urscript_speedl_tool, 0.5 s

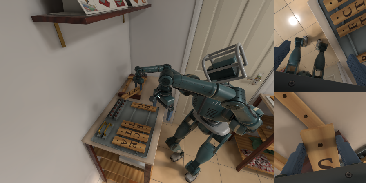R 4 758 1060, 0 100 0, 70 0 -71, 58. L 126 494 475, 0 100 0, -49 0 87, 110. Base. Camera 854, -1 60 80, 100 1 0

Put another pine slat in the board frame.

speedl(in_tool([0.180, -0.117, 0.002, -0.01, 0.00, 1.26]), a=5) # right
rq_move(143) # right
speedl(in_tool([0.000, 0.000, 0.000, 0.00, 0.00, 0.00]), a=5) # left
rq_move(0) # left
set_base([0.000, 0.000, 0.000])
